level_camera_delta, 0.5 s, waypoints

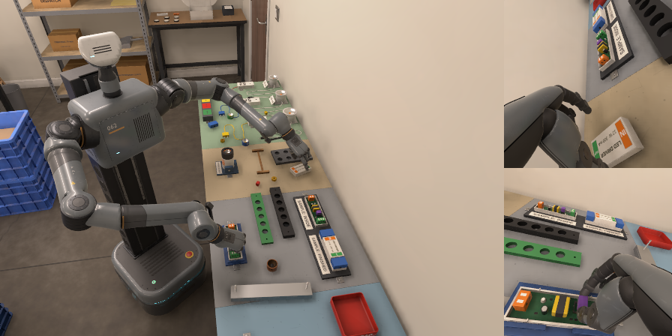R -59 999 731, -4 94 34, 99 9 -13, 4, tips 16 31 123, 25 60 125, 6 44 64, -13 42 57. L 234 979 1177, 32 93 17, -59 6 80, 53, tips 16 1 123, 28 -93 125, 6 -44 75, -13 -40 67. Base. Camera 1050, 0 65 76, 100 0 0

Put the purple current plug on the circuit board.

R500505504500502500496t503512496i499488496m500500500r500499500 L500500500500500500499t500500500i500500500m500500500r500500500 B500500500
